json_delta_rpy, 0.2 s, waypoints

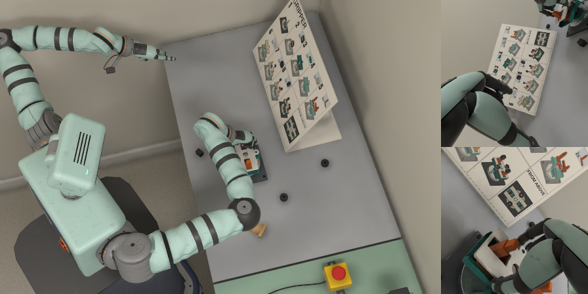R 533 -64 93, -5 -10 -99, 92 -40 -1, 34, tips 13 8 105, 13 71 106, 6 38 52. L 478 302 223, 45 8 -89, -64 73 -26, 61, tips 13 11 103, 13 -89 104, 5 -37 63. Base. Camera 74 -784 1838, 21 40 -89, 81 -59 -7

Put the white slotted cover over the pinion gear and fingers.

{"right": {"position": {"x": -0.5, "y": -0.1, "z": -1.5}, "grip": 0.23, "thumb": {"thumb_x": 0.8, "thumb_y": 14.1, "thumb_z": -1.1}, "index": {"index_x": 0.8, "index_y": -13.4, "index_z": -1.0}, "middle": {"middle_x": 0.0, "middle_y": 0.0, "middle_z": -0.1}}, "left": {"position": {"x": -0.1, "y": 0.2, "z": -0.1}, "thumb": {"thumb_x": -0.1, "thumb_y": -0.3, "thumb_z": 0.1}, "index": {"index_x": -0.1, "index_y": -0.1, "index_z": 0.3}, "middle": {"middle_x": 0.0, "middle_y": 0.0, "middle_z": -0.1}}, "base": {"forward": 0.1, "left": 0.1, "turn_left": 0.0}}
